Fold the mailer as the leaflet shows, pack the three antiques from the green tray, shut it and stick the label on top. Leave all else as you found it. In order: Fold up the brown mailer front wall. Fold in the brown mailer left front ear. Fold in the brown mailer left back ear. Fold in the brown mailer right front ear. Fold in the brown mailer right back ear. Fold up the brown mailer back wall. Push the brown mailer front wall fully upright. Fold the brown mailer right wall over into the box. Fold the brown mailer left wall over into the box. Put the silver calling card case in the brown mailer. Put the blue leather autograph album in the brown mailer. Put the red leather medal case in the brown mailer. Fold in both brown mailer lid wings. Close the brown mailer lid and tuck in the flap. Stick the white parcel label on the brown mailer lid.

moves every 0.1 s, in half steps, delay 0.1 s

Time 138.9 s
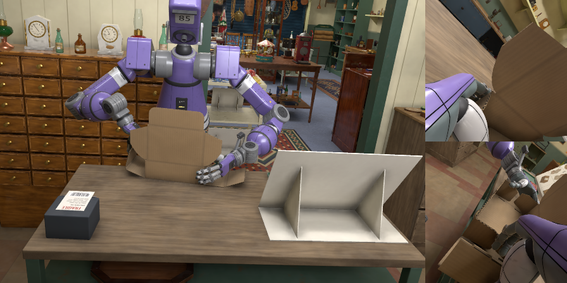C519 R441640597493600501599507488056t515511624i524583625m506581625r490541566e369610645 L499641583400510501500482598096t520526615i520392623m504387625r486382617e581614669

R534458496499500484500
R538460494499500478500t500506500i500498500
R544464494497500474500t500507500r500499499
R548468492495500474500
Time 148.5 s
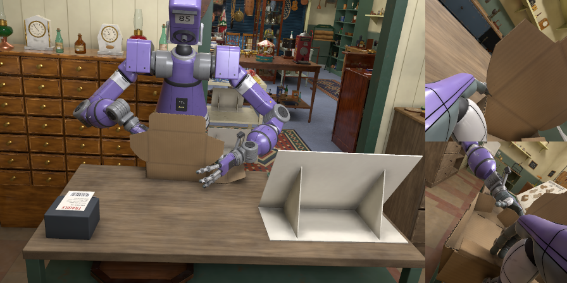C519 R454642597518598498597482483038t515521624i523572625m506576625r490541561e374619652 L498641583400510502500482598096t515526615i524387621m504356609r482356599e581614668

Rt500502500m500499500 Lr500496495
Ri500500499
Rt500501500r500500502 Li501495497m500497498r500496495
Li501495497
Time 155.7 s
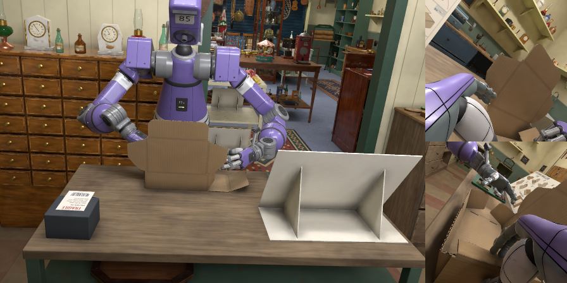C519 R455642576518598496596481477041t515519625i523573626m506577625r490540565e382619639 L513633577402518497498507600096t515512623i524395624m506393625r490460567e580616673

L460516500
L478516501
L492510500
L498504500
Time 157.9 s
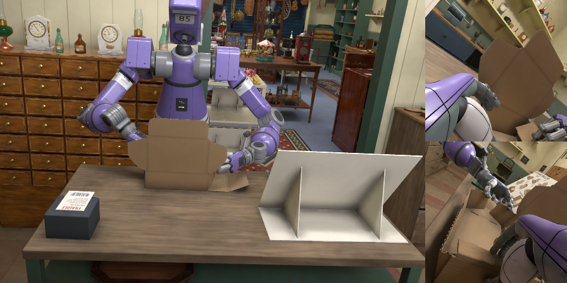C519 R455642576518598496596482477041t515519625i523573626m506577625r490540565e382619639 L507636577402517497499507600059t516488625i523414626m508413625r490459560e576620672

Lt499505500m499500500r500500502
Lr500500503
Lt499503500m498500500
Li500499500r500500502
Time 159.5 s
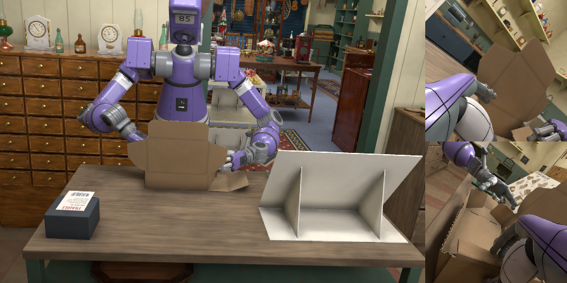C519 R455642576518598496596481477041t515519625i523573626m506577625r490540565e382619639 L508634577401511497498508600096t515513623i523396625m506393625r490460566e574622673

L504502500502500506500
L504500500500500506500
hold
hold
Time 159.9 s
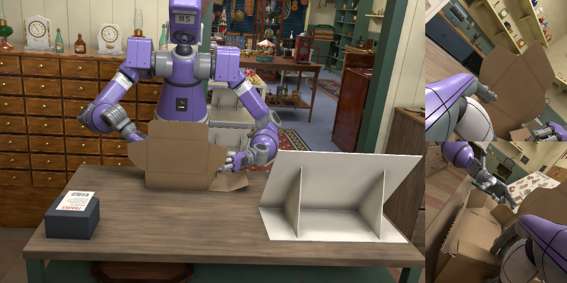C519 R455642576518598496596481477041t515519625i523573626m506577625r490540565e382619639 L509634578400507497498507600096t515513623i523399626m506393625r490460566e573623674

hold
L500510504500502500500t500494502i500503500m500507501
L498520506500506500500t500489502i500508500m500512501e496502496
L500518504t500489501i501508499m500513500
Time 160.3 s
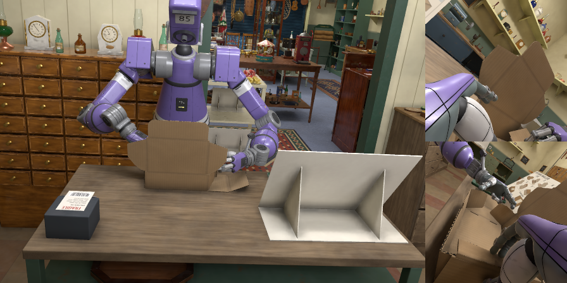C519 R455642576518598496596481477041t515519625i523573626m506577625r490540565e382619639 L509635578400507498499507600096t515510624i523402627m506397625r490460566e573623674

L500512500t500488500m500511500
L500510500t499495500i501499499m499500500
Lt498493500i500501500m498505500r500500499
L502508500t498486500i499507500m498510499r500500497
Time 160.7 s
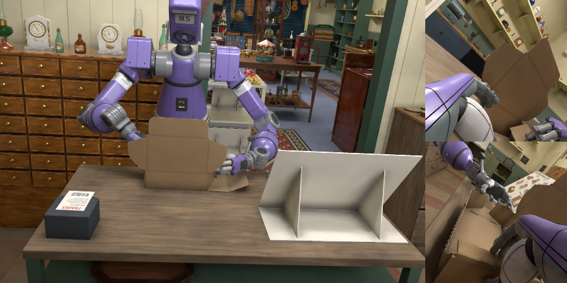C519 R454642576518598496596481477040t515519625i523573626m506576625r490540565e382619639 L509637579400506500500508600078t518498625i524407625m508404625r490460566e572624673

Lt498481499i499510500m498513499
L500508500t499484499i499509500m498512499r500500497
L500508500t499493499i500505500m498506500r500500497
L500508500t498502500i500501500m498502500
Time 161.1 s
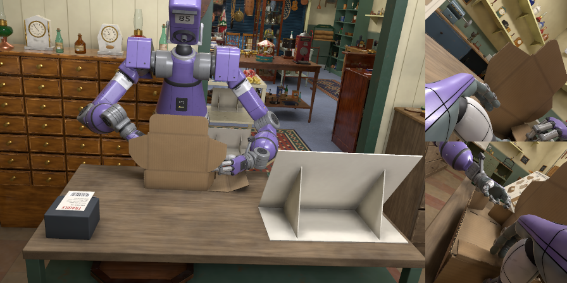C519 R454642576518598496596481477040t515519625i523573626m506576625r490540565e382619639 L509637579400507500500508600049t517481624i523417625m508416624r490460562e572624673

L500508500t498507500i500497500m498499500r500500497
Lt498508500m499498500r500499497
L500508500t497508500i500496500m499497500r500499498
Lt497507500m498497501r500499500
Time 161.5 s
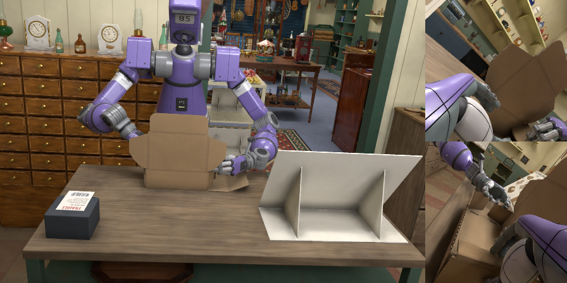C519 R455642576518598496596482477040t515519625i523573626m506576625r490540565e382619639 L509638579400507500500508600055t518485624i523415625m508415624r490459559e572624673

Lt497507500i501498500m498498501r500500502
Lr500500503
Lt496505500i500499500r500501503
Li500499500m498500500r500501503
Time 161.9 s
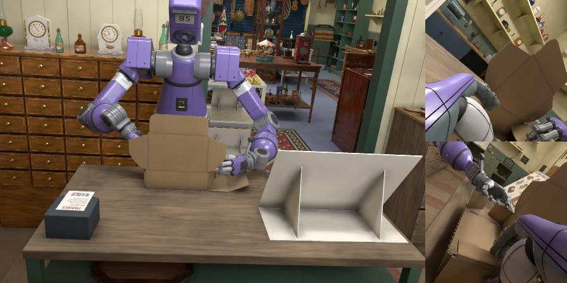C519 R455642576518598496596482477040t515519625i523573626m506576625r490540565e382619639 L509637578400507500500508600062t519490624i524413625m509412625r490459561e572624673

Lt496504500
Lt496495500i500506500m498507500r500500502
L500510500t496488499i500510499m498510499r500500501
Lt497481498i499513499m497513498r500499498
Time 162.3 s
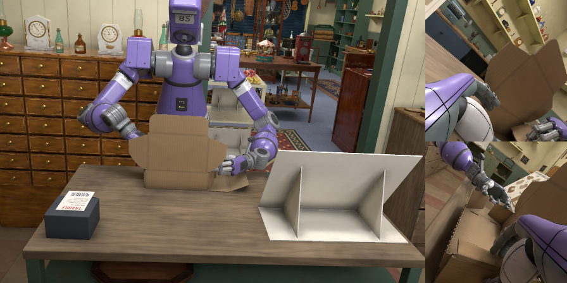C519 R455642576518598496596481477040t515519625i523573626m506576625r490540565e382619639 L509638578400507500500508600054t519486625i524418625m509416625r490460564e572624673

L500510498t497483497i499510499m498511498r500500497
L500510496t498494499i500503500m498505499
Lt498504501i500498501m498502501r500500497
L500510498t498509502i501495501m498499501
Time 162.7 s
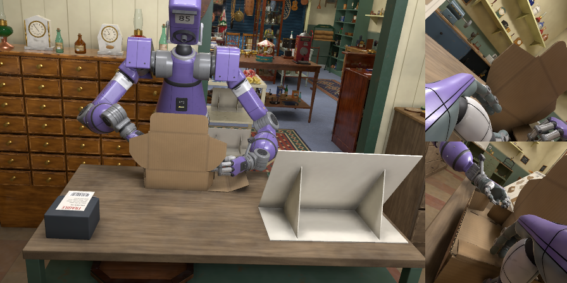C519 R454642576518598496596481477040t515519625i523573626m506576625r490540565e382619639 L509638578400507500500509600035t517473623i523425625m509422624r490460560e571624673

Lt498510501i500495500r500499498
Lt497509501m498498500r500499499
Lt497508500i500498500r500499501
Lt496507500i500498500m498497500r500500502
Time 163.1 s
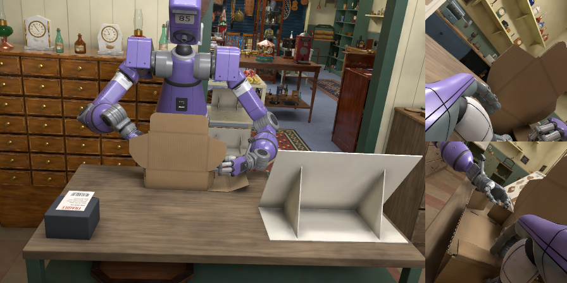C519 R455642576518598496596481477041t515519625i523573626m506576625r490540565e382619639 L509638577400506500500508600044t519480624i523420625m509421625r490458559e571624672

Lt496507500r500501503
Lr500501503
Lr500501503
hold
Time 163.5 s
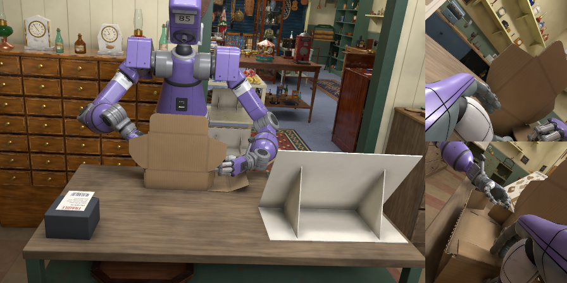C519 R455642576518598496596481477041t515519625i523573626m506576625r490540565e382619639 L509638577400506500500508600048t520482624i523419625m509419625r490459562e571624672

L498510502t495506500i500499500m498499500r500500502
L498504502t495511501i500494501m499494501
L498496504t495519501i501484501m499483501r500500502
L498490504t496524499i500478499m499480500r500500502
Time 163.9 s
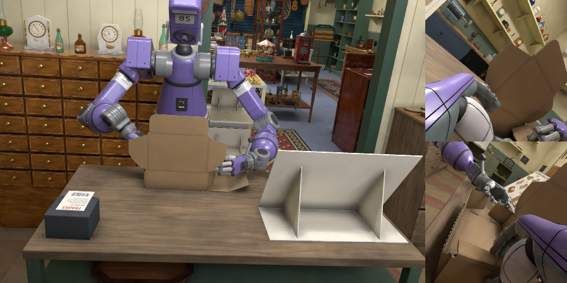C519 R455642576518598496596481477041t515519625i523573626m506576625r490540565e382619639 L509637578400507500500508600063t518490625i524412626m509411626r490459564e572624672

L498486504t497522498m499481499
L500490502t498518496m497487499
L502494500t499507499i500497500m498495500
L500498500500498500500t500501500m499500500
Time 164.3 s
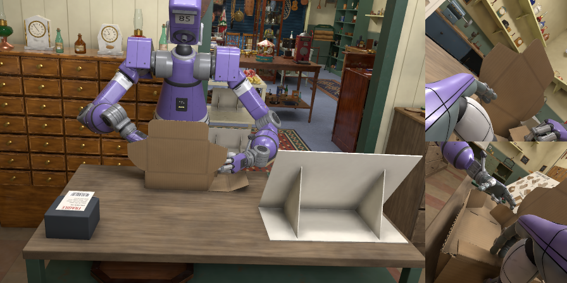C519 R455642576518598496596482477041t515519625i523573626m506576625r490540565e382619639 L509635578400507500500507600096t515514622i523395624m506392625r490459566e573623673

L500498502m500502500
L500500502500498498500t500498501
L502500502m500501500
hold
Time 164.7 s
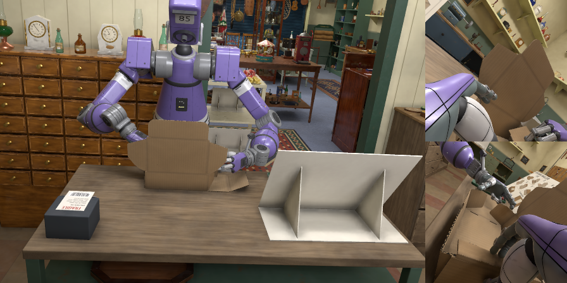C519 R455642576518598496596481477041t515519625i523573626m506576625r490540565e382619639 L509635578400508498499507600096t515512623i523396625m506394625r490459566e574622674

L500498502
hold
L500500502500498500500
L500500502
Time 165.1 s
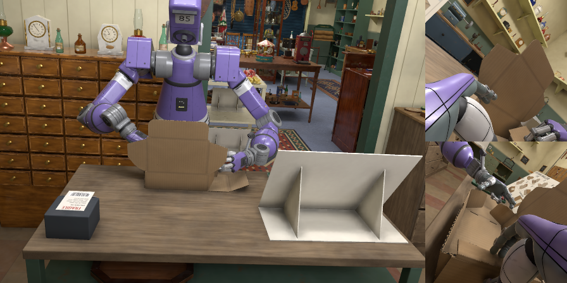C519 R455642576518598496596481477041t515519625i523573626m506576625r490540565e382619639 L509634579400508498498507600096t515512623i523396625m506394625r490459566e574622674

hold
L500498500500498498500
hold
L500500502
